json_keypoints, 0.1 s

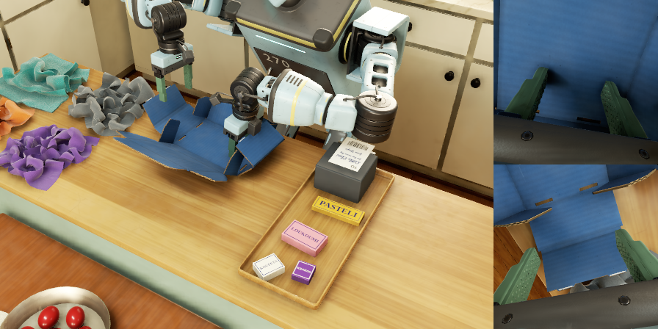R 473 -141 120, 7 6 -100, 100 -7 7, 84. L 466 74 17, 0 -13 -99, -100 0 0, 60. Base. Camera 1414 815 987, -60 -46 -65, -60 80 -1
{"right": {"points": [465.0, -148.1, 239.8, 421.4, -137.6, 116.9, 525.2, -145.2, 123.6]}, "left": {"points": [466.4, 89.3, 135.7, 426.5, 73.7, 16.7, 506.4, 73.5, 16.8]}, "base": [0.0, 0.0, 0.000]}

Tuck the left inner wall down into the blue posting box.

{"right": {"points": [467.5, -144.7, 238.6, 423.7, -134.4, 115.7, 527.5, -142.0, 122.3]}, "left": {"points": [468.1, 91.5, 134.9, 427.8, 75.6, 16.1, 507.7, 75.4, 15.9]}, "base": [0.1, 0.2, 0.000]}
